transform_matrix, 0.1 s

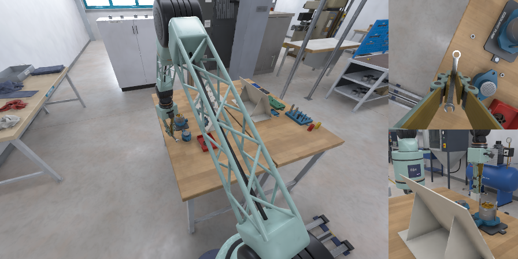R 883 72 104, 0 -1 -100, 30 -95 1, 12. Camera 59 182 858, 70 -25 -66, -34 -94 0
matrix: 0.953 0.303 -0.002 0.883 0.303 -0.953 -0.015 0.072 -0.007 0.014 -1.000 0.104; gripper: 0.012

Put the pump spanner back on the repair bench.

matrix: 0.959 0.284 0.000 0.879 0.284 -0.959 -0.001 0.076 -0.001 0.001 -1.000 0.056; gripper: 0.006
